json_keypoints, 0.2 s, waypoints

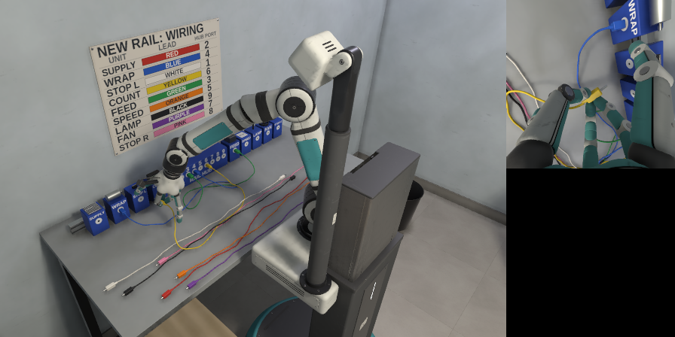R 533 280 110, 36 12 -92, 34 -94 1, 10, tips 0 -13 146, 89 -29 145, 7 11 146, -8 11 146, -89 -29 145. Base. Camera -408 812 969, 57 -60 -57, -72 -69 1
{"arm": {"points": [490.0, 265.4, 220.6, 528.2, 294.2, 109.5, 538.4, 266.1, 109.8], "thumb": [0.0, -12.6, 146.2], "index": [88.7, -28.8, 145.0], "middle": [7.3, 10.9, 146.2], "ring": [-7.5, 10.8, 145.6], "little": [-88.9, -28.6, 144.8]}, "base": [0.0, 0.0, 0.000]}

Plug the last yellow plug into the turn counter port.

{"arm": {"points": [507.0, 213.5, 211.1, 549.4, 236.8, 100.8, 555.1, 217.6, 100.8], "thumb": [0.0, -4.3, 141.5], "index": [89.3, -28.9, 145.1], "middle": [4.0, 4.6, 142.7], "ring": [-4.3, 4.5, 142.1], "little": [-89.0, -28.6, 144.7]}, "base": [0.1, 0.0, 0.000]}
